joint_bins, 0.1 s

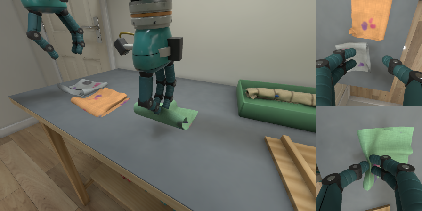R joints 101 5 -67 86 65 -99 94, 386 177 61, 15 2 -99, 99 7 15, 0, tips 0 -9 142, 12 8 145, -12 10 145. L joints 101 122 -85 118 -77 73 -158, 376 483 158, 11 1 -99, -99 -6 -11, 46, tips 0 32 145, 12 -31 147, -12 -31 147. Torso joints 415. Base. Head 32 28. Camera 178 48 194, 75 47 -47, 53 -85 0

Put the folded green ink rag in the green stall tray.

130 128 131 125 130 127 125 0 128 128 128 128 128 128 128 128 128 128 128 128 128 128 128 128 93 128 128 128 128 128 128 128 128 128 128 128 128 128 128 128
